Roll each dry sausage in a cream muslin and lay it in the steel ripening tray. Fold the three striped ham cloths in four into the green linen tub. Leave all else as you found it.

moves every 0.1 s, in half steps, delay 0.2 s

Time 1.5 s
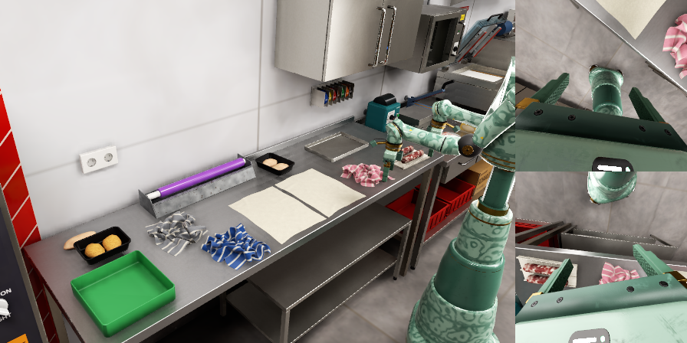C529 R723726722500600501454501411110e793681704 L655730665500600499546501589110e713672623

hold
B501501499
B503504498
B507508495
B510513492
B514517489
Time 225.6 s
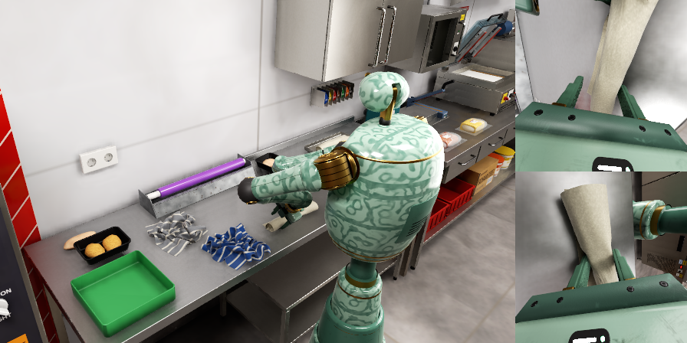C529 R558772652537583459555444438041e603699660 L534772633463583542555556438062e504695568

L500498500500500500497
L500498500500500500497
L500498500500500500497
L500500500500500500497
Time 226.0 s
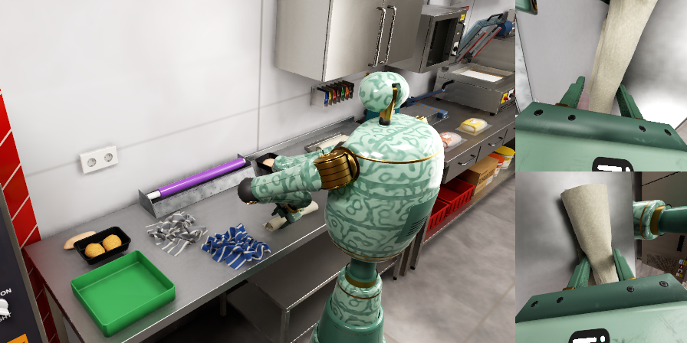C529 R558772652537583459555444438041e603699660 L534772633463583541555556438056e504695568

L500500500502500500497
L500500500502500500497
L500498500500500500497
L500498500500500500497
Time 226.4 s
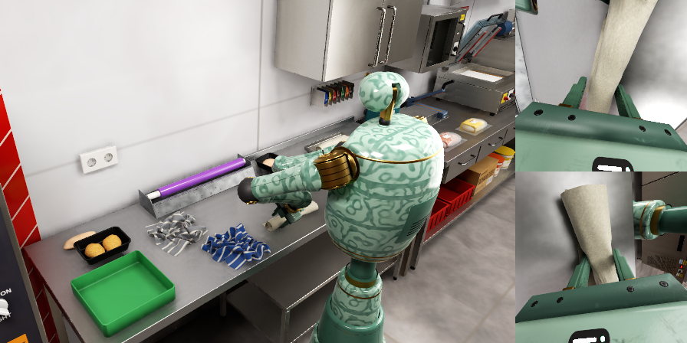C529 R558772653537583459555444438041e603699660 L534772633463583542555556438051e504695568

L500498502500500500497
L500500500500500500497
L500500500500500500497
L500500500502500500497
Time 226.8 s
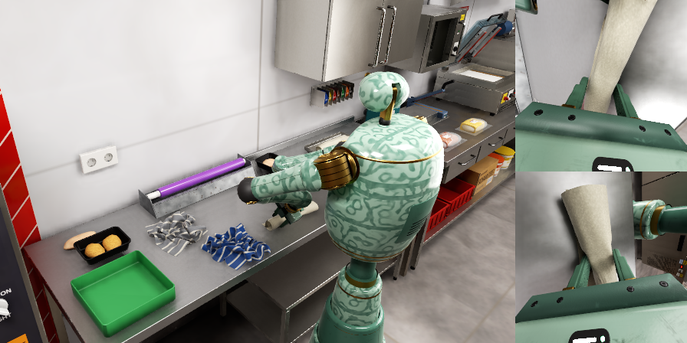C529 R558772653537583459555444438041e603699660 L534772633463583541555555438045e504695568

hold
L500498502500500500497
hold
L500498502
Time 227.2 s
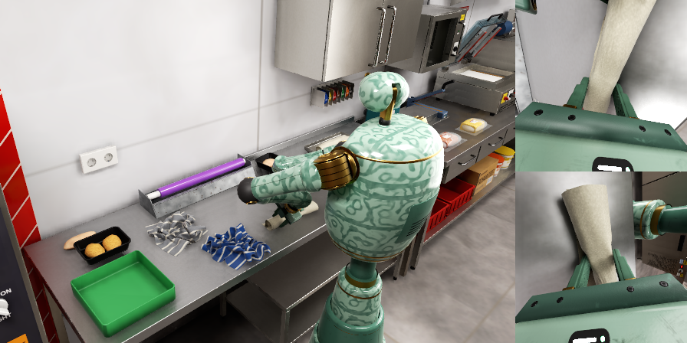C529 R558772653537583459555444438041e603699660 L534772633463583542555555438044e504695568

L500498500502498500500
hold
hold
hold
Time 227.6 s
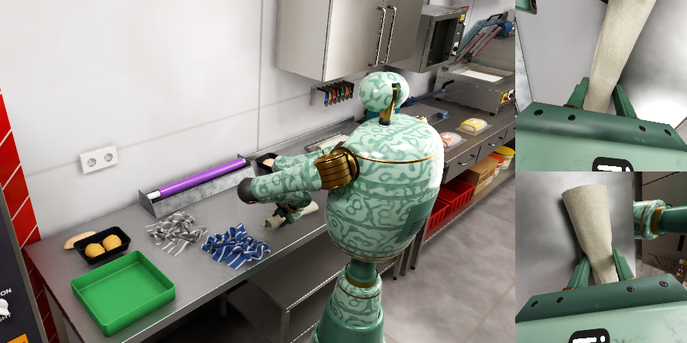C529 R558772653537583459555444438041e603699660 L534772633463583541555555438044e504695568

R503496496498498502517 L497500504502498502500
R504494493498496500529
R506492493 L500498502502498502497
R507494495500500500504 L500498500502500500500
R505494497
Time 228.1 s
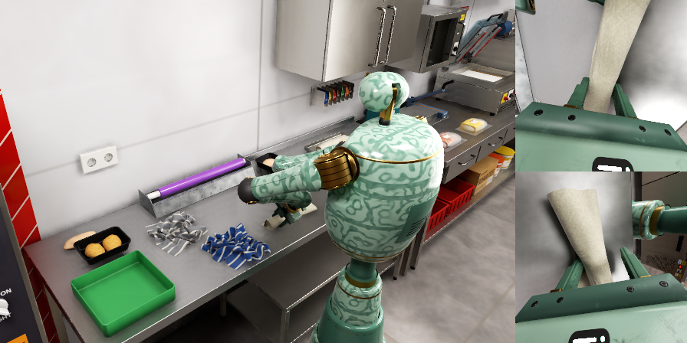C529 R558771652537583458556444439070e604699661 L534772634462583541555556438043e504695569

R502494498500500500504 L500500500498500498500
R500494502504500503500 L502500498491498492500
R497492504509500508506 L500498498485498485500e492476511
R494486507514500513500 L502498498479500481500
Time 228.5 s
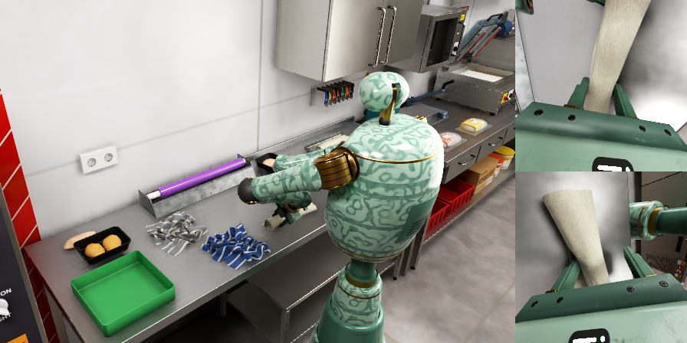C529 R559770651537583459556444439078e605700662 L534772634463583542555556438043e504695568

R494480509517500516500 L502498500477500481500
R494482507519500518500 L504500499478500479500
R497488504519500518500 L502498498480500479500
R500494500519500518500 L502498498479500481500
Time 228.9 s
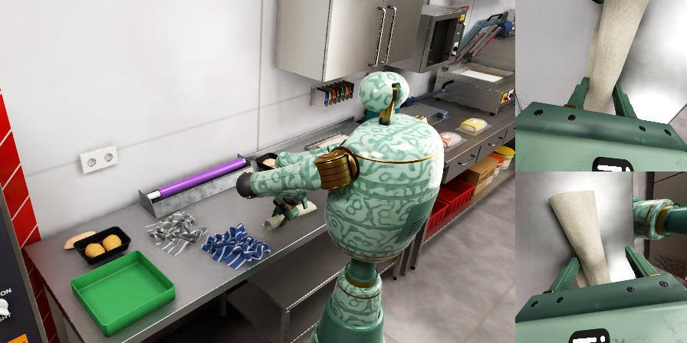C529 R558767653530589467560455434084e611700668 L534772634473592529561540432043e502690571

R500498500519500516503 L502498498479500481500
R500498500519500516500 L502500498478500479500
R498498500519500518500e523498517 L500498498478500479500
R500498498519500518500 L502498500479500481500
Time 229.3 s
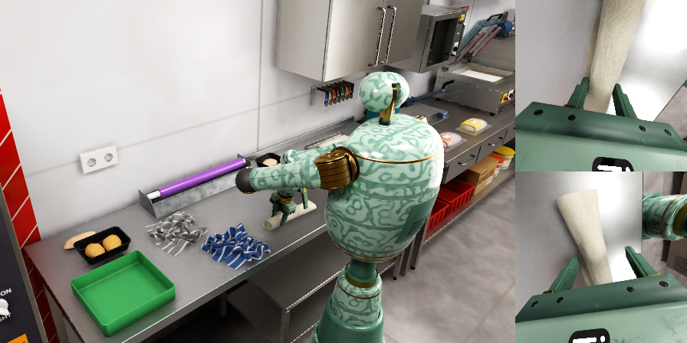C529 R557766653518596480565473429087e618701673 L534772633486598515566520427043e502687573

R500496498519500518500 L502498500479500481500
R502496498519500516500 L502498498479500481500
R503496496519500516500 L502498498478500479500
R505498497519500516500 L502500498478500479500
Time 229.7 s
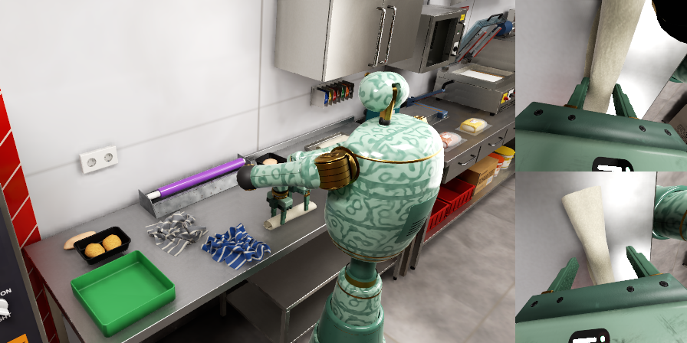C529 R557765653506600493567491427087e623701676 L534773633500600499567499426043e503686576

R505498497519500518500 L502500498479500481500
R505498497521500519500 L502498498479500481500
R503496495519500518500 L502498498479500481500
R503496495519500516500 L500498498479500481500
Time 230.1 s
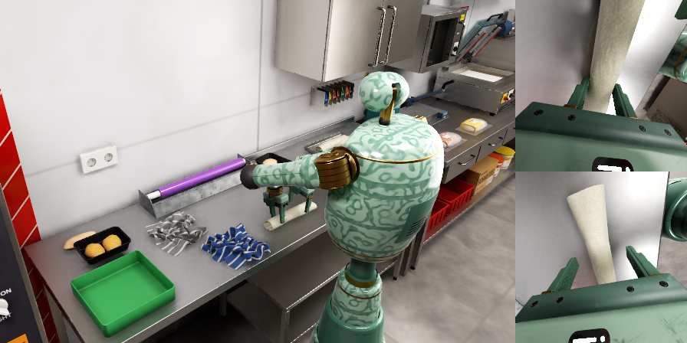C529 R557765653495600506567508427087e627702678 L535773633513598485566480427043e506687580

R505498495519500516500 L500498498477500481500
R503498496514500513500 L502498498477500481500
R503498496509500508500 L502498500481500482500
R502498498505500503500 L502498500488500487500
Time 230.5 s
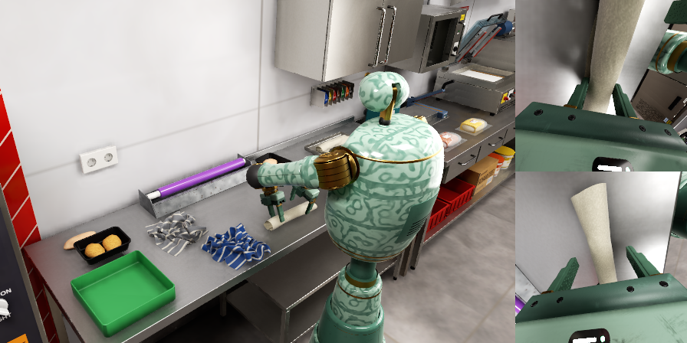C529 R558764652481596521565529429087e630704677 L535773633528591468561458433043e512690585

hold
R500500498
hold
hold
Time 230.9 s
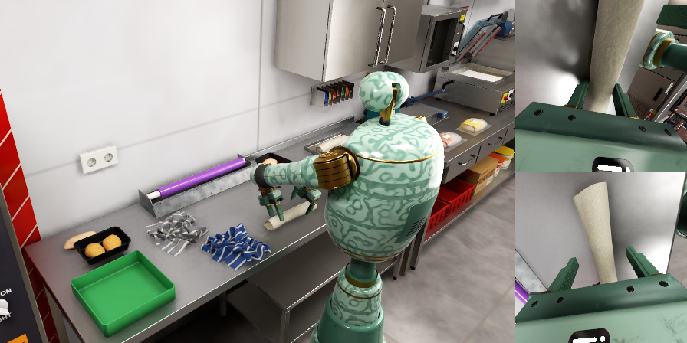C529 R559764652477594526564534431087e631705677 L535772633536584460556446438043e518692590

hold
L501496494500502500513
L504494493498502500527
L504492493
L503490496500500500506
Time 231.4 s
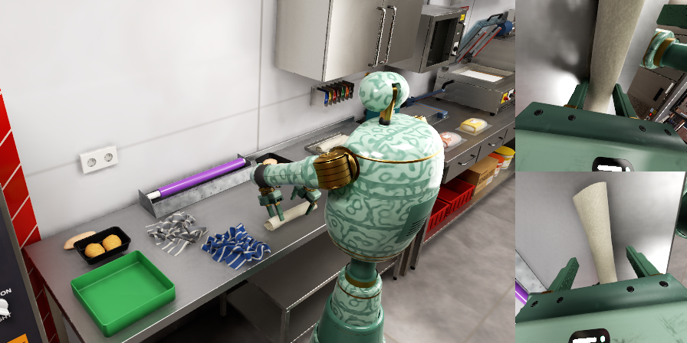C529 R559764652477594525564534431087e631705677 L535772632536584460556446437052e518692590

L500488502502500500500
L497488505504500503504
L492484507504500503500
L490476508504500503500
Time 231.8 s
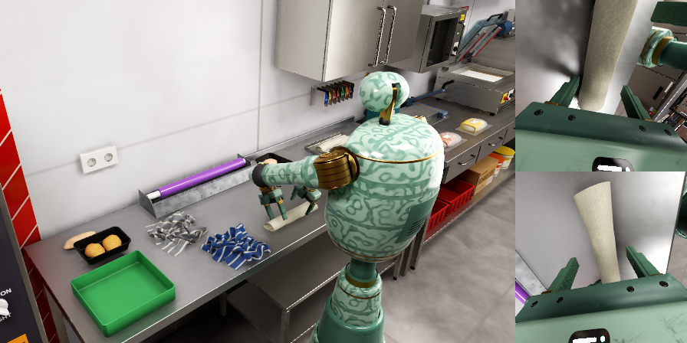C529 R559764652477594525564534431087e631705677 L536771631536584460556446437076e516691589

L489468512505500505500
L487464514509500508497e475466493
L481470502512500511500
L476476489516500513497
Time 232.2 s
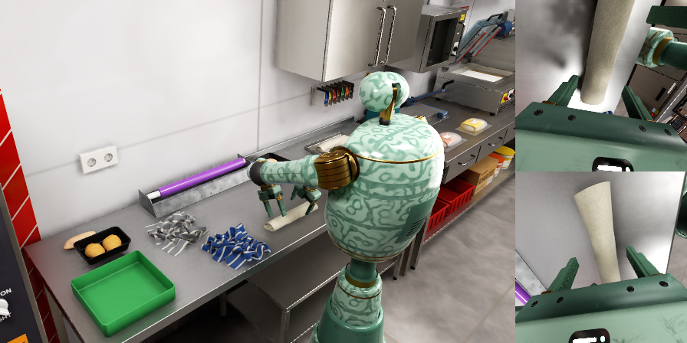C529 R559764652477594525564534431087e631705677 L534766634533587462558450436080e513688588

L474476478517500516500
L472474476517500516497
L473472474519500516500
R500500500500500500497 L473470474519500516497
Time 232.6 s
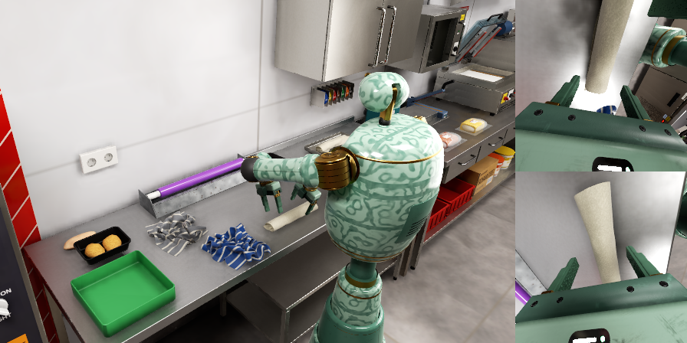C529 R559764652477594525564534431087e631705677 L529760633524593472562463431075e505681582

R493500492 L473468472519500516500
R486500487 L473464472517500516497
R481500482502500502500 L476462468516500513500
R480500479 L478460467514500513497
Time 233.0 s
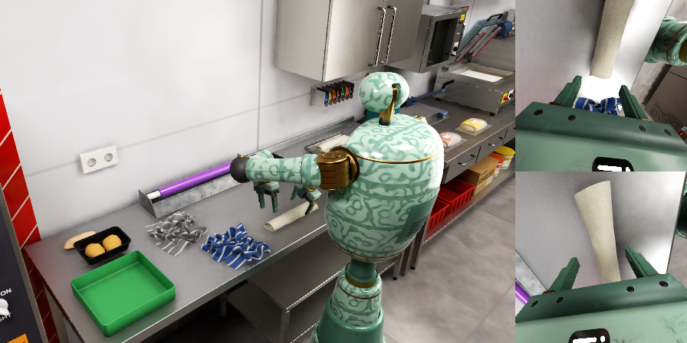C529 R558764651477594525564534431084e630705677 L523754627513598486565481427069e496675570

R478502479502500502500 L479460465514500513500
R478502479502502502497 L481458465514500513497
R476502479 L483458464512500511500
R478500479502500502500 L485460464512500511497
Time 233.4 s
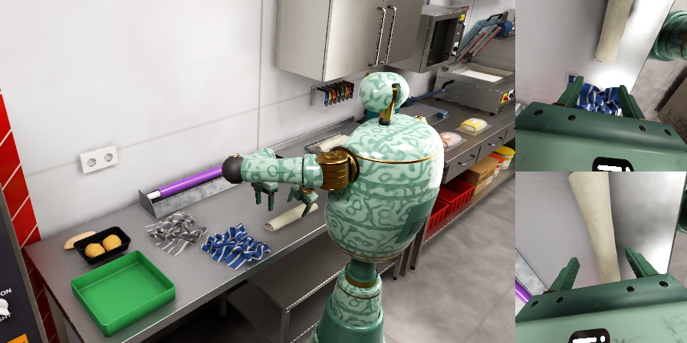C529 R554765647476594526563535431084e626706674 L518746621503600497567496426063e491669558

R479500481 L485460464512500511500
R483500482502500502500 L489462467510500510497
R490500490 L490464469510500510500
L494468472508500510497
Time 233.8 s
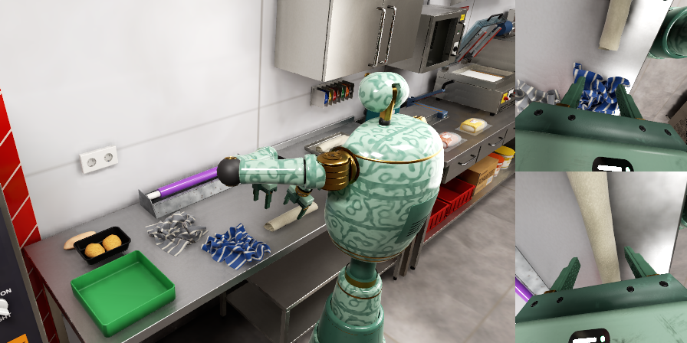C529 R549765643475593527562537431081e621707670 L514737613494600507567509426057e488664546

L495478483
L499492494502500502497
L500500500500500500500
L500500500500500500497
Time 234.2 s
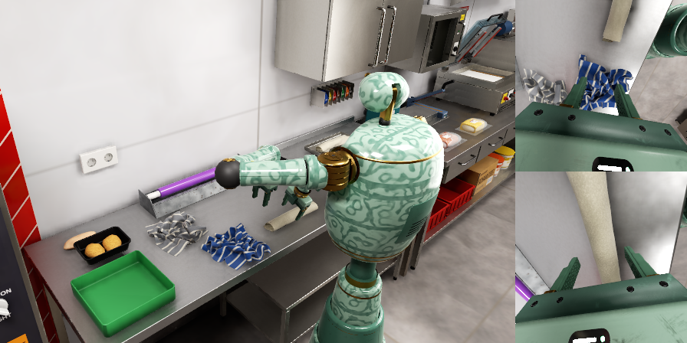C529 R548765642475593528562537431081e620708668 L513731608488598513566517427051e488661537

hold
R500500500500500500496 L502498500500500500497
R499508504505500503500 L502500500
R496518509509500506496
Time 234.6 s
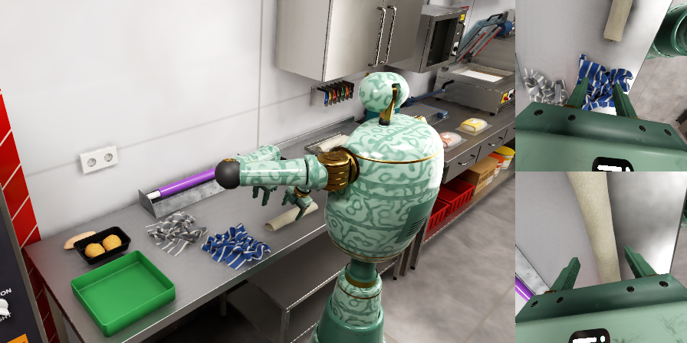C529 R548765642475593528562537431081e620708668 L513731608488598513566518427045e488661537

R494524511509500508496
R492522509507500508496
R492518507505500505497
R495516505502500502496
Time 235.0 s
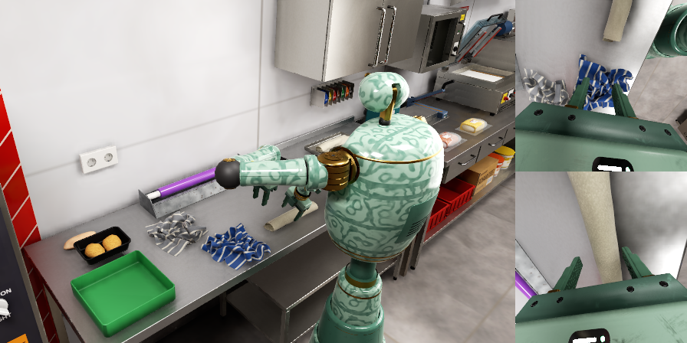C529 R547768644472590532561543433073e620709668 L513731608488598513566518427042e488661537

R500512502500500500500
R505506497500500500496
R506502493
R505502495500500500496
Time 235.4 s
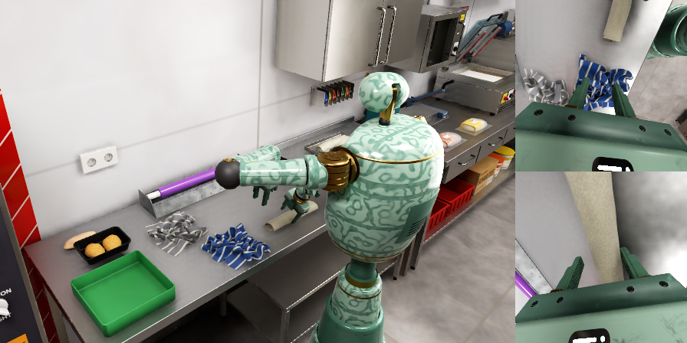C529 R546772645470589534560545434067e620710667 L513731608488598513566518427042e488661537

R503502496
R500500498500500500496
hold
R502500500500500500496
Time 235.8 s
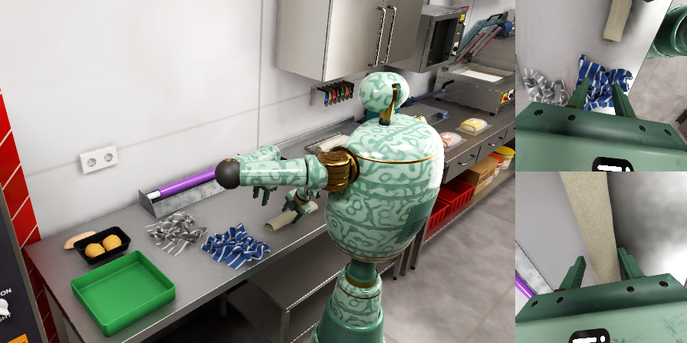C529 R546773644470589534560545434059e621710666 L513731608488598513566518427042e488661537

hold
R502500500500500500496
hold
R500498500500500500496
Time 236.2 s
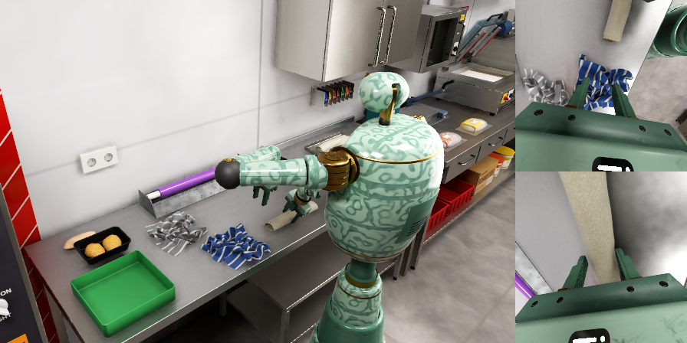C529 R546773644470589534560545434051e621710666 L513731608488598513566518427042e488661537

hold
R500498500500500500496
hold
hold
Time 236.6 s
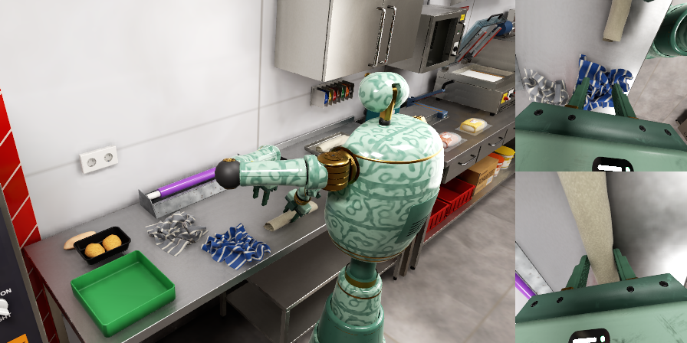C529 R546773644470589534560545434043e621710666 L513731608488598513566518427042e488661537

R500500498
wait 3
R500484500
R500468500
R500458500
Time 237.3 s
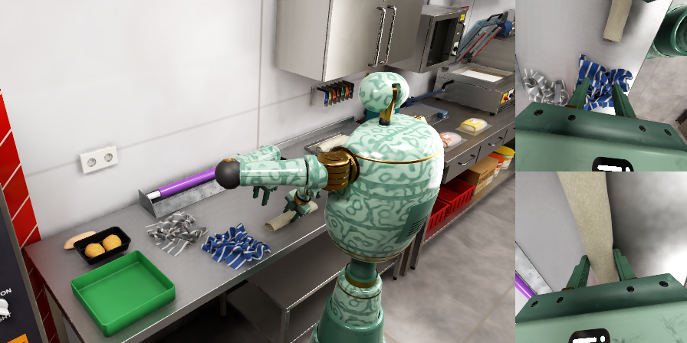C529 R546773644470589534560545434043e621710666 L513731608488598513566518427042e488661537

R502454500
R502458500502500500500
R502464502
R501468506
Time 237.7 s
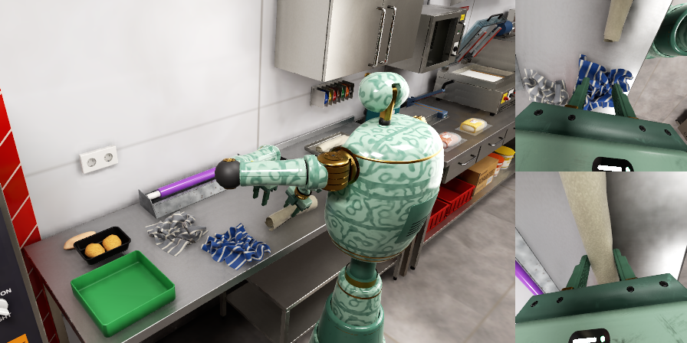C529 R547764644470589533560545434043e621709668 L513731608488598513566518427042e488661537

R502468511502500500500
R505466515
R506468520502500502500
R507468524
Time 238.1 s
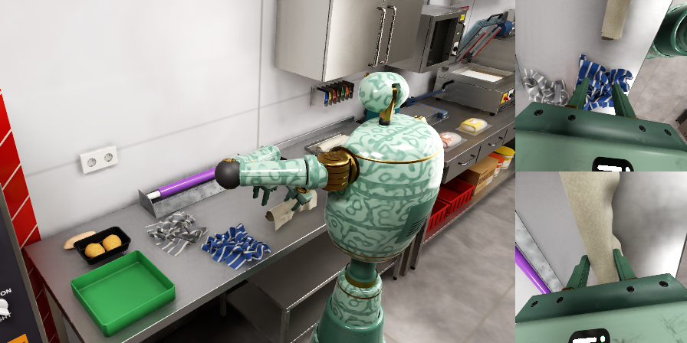C529 R547758645470589534560546434043e620707670 L513731608488598513566518427042e488661537

R508470532
R509470537502502500500
R512472541504502501500
R513474546
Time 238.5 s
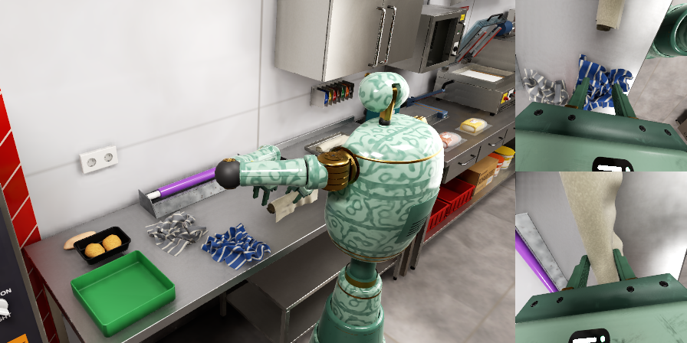C529 R548751651469588535559547434043e623704674 L513731608488598513566518427042e488661537

R514476550502500502500e528474532
R515478554
R515480556502500500500
R514484558502500500500
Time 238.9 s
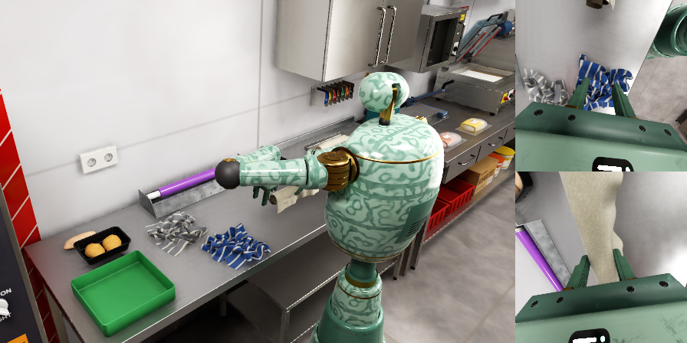C529 R551746661468588536558548435043e628700680 L513731608488598513566518427042e488661537

R514486558
R516488559502500502500
R516492559
R515494556502500500500
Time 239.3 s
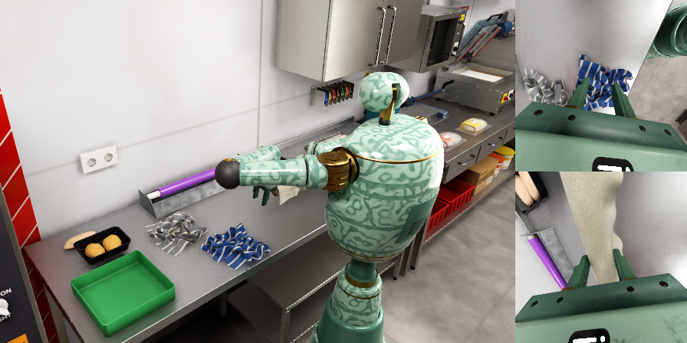C529 R553744671468587536558549435043e635696685 L513731608488598513566518427042e488661537

R514496552502500500500
R510496533
hold
hold
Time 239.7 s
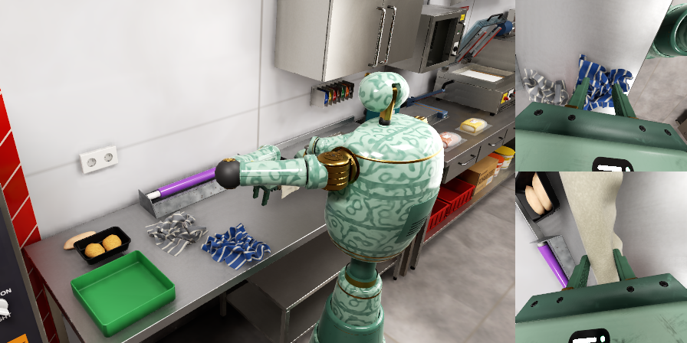C529 R557743684467587537558550436043e641693688 L513731608488598513566518427042e488661537

hold
hold
hold
hold
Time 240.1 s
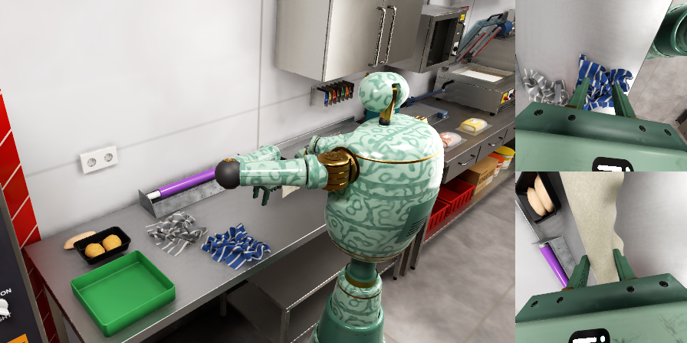C529 R557743685467587537558550436043e642693689 L513731608488598513566518427042e488661537

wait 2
B500499500
B500497500
B500496500
B501496500
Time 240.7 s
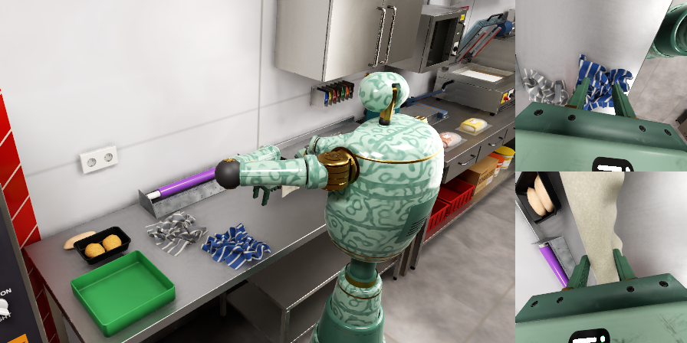C529 R557743685467587537558550436043e643693689 L513731608488598513566518427042e488661537

B501495500
B500494500
B500493500
B501492500
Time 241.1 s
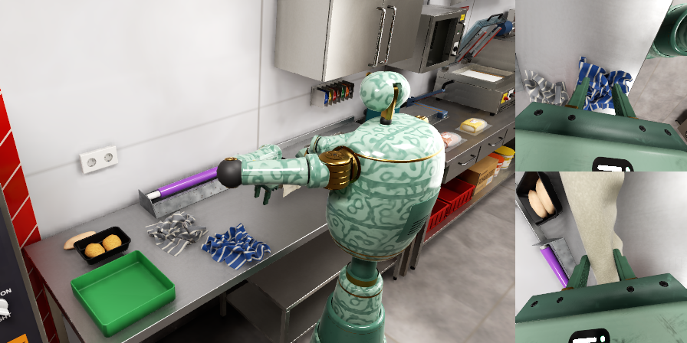C529 R558743686467587537558550436043e644693690 L514731610488598513566518427042e489661539

B501492500
B501491500
B501491500
B501490500
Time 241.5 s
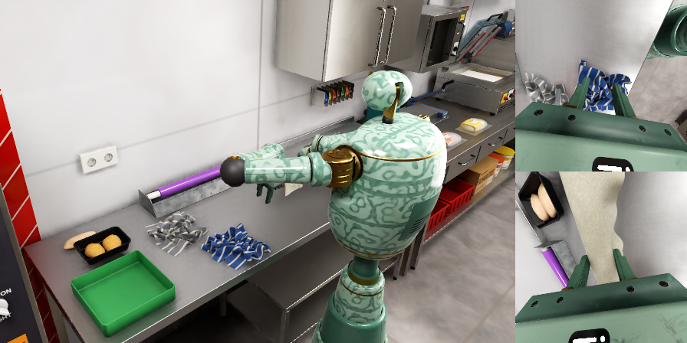C529 R560743689467587537558550435043e646693692 L517731612488598513566518427042e491661541

B500490500
B500489500
B501489500
B501489500
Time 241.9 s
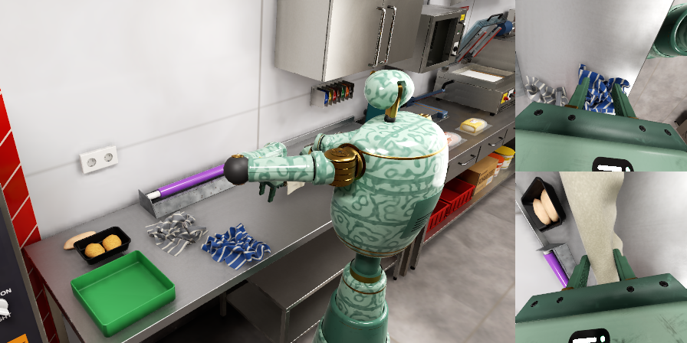C529 R563743692467587537558550435043e649693695 L519731615488598513566518427042e494661544

B501489500
B501488500
R502498498 B501489500
B501489500
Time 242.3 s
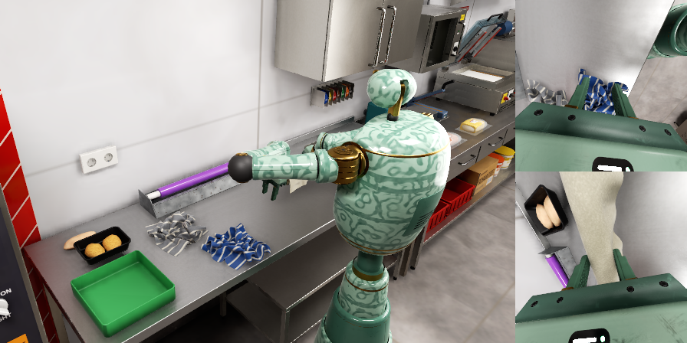C529 R566743695467587537558550436043e652693699 L522731618488598513566518427042e497661547

B501489500
B501489500
B501490500
B501490500
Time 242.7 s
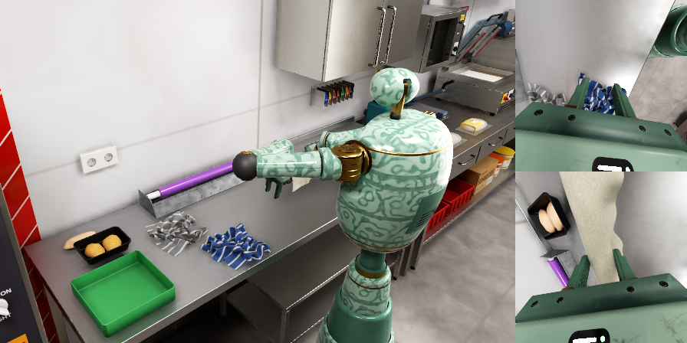C529 R570743698467587537558550436043e655693702 L526731622488598513566518427042e500661551

B501490500
B500491500
B500492500
B501493500
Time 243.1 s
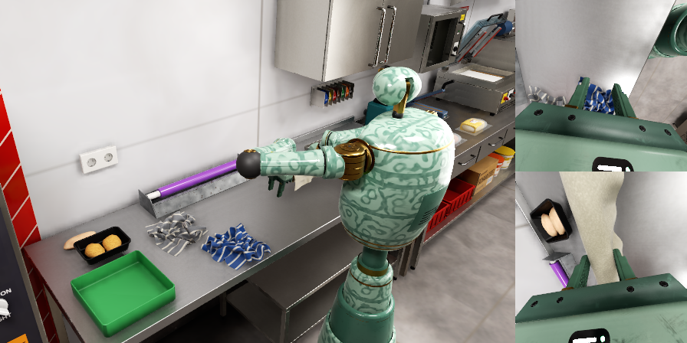C529 R573743701467587537558550436043e658693705 L529731625488598513566518427042e503661554

B501494500
B501494500
B500495500
B500496500
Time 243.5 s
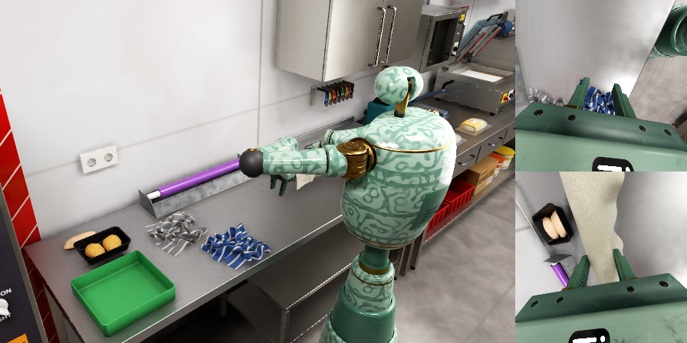C529 R574743703467587537558550436043e660693707 L530731627488598513566518427042e505661556

B500497500
B500497500
hold
hold
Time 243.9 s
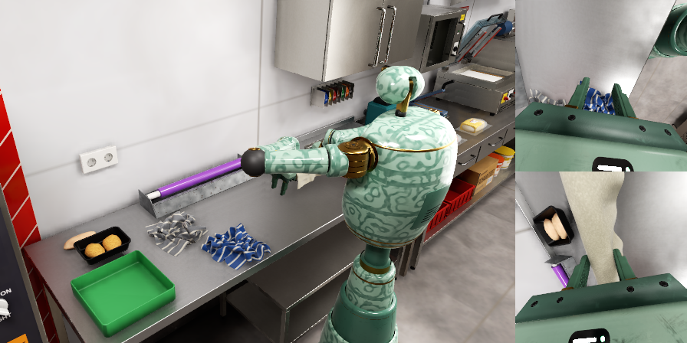C529 R576743705467587537558550436043e661693709 L532731628488598513566518427042e507661557

hold
B501498500
B501497500
B500496500
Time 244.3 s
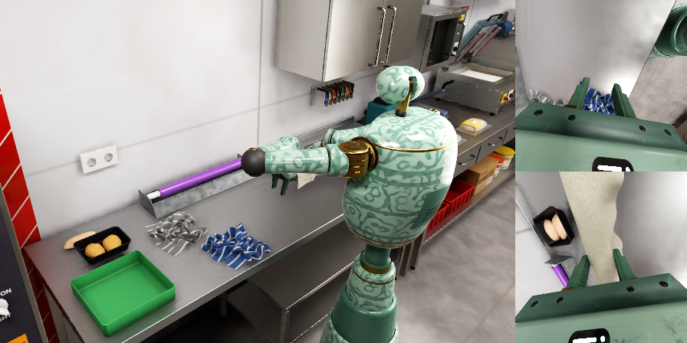C529 R576743705467587537558550436043e662693709 L532731628488598513566518427042e507661557

B500495500
B500494500
B501493500
B501492500
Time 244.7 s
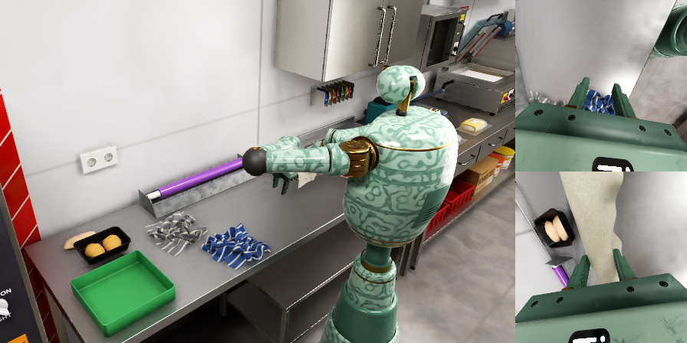C529 R577743706467587537558550436043e663693710 L533731630488598513566518427042e508661559

B501491500
B501491500
B501490500
B500490500
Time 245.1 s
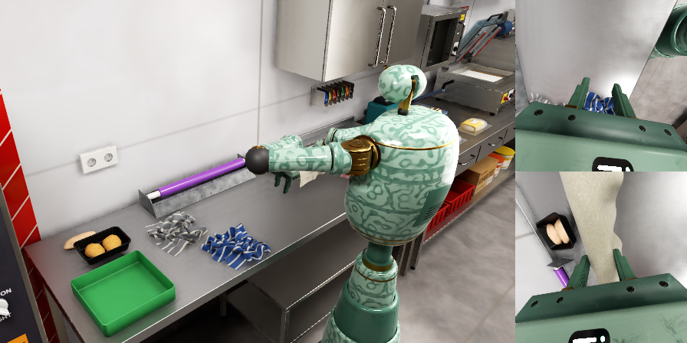C529 R579743709467587537558550435043e665693712 L535731632488598513566518427042e510661561

B500489500
B501489500
B501489500
B501489500
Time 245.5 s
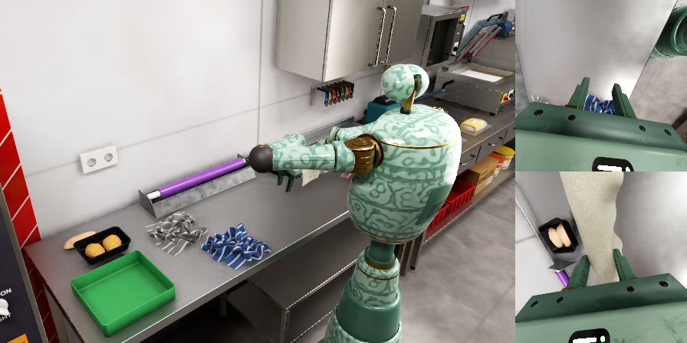C529 R583743712467587537558550436043e668693715 L538731635488598513566518427042e513661564

B501489500
B501489500
B501489500
B501489500
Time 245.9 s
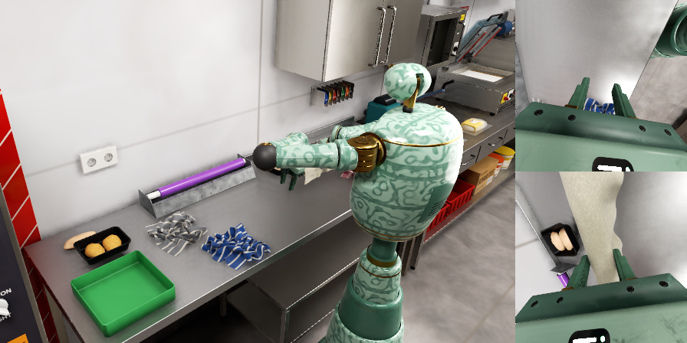C529 R585743715467587537558550436043e671693719 L541731638488598513566518427042e516661567

B501490500
B501491500
B501492500
B500493500
